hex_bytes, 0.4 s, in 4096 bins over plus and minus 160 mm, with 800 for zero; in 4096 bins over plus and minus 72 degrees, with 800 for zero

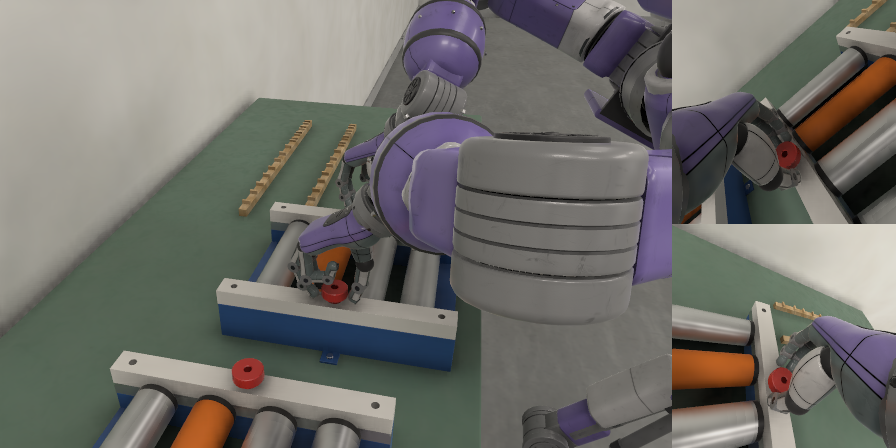R 50 445 812, 0 100 0, -72 0 69, 37, tips 15 21 124, 24 73 125, 6 73 125, -10 40 66. L 2 446 588, 1 100 0, 93 -1 -37, 37, tips 15 -20 125, 24 -72 125, 6 -73 125, -10 -40 66. Base. Camera 1345, 0 51 86, 100 -1 0

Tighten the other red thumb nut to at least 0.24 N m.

7FC7F08058007FC4539DA8008008008008008008008008008008008007F98078068087FE45B9C3800800800800800800800800800800800800800800800
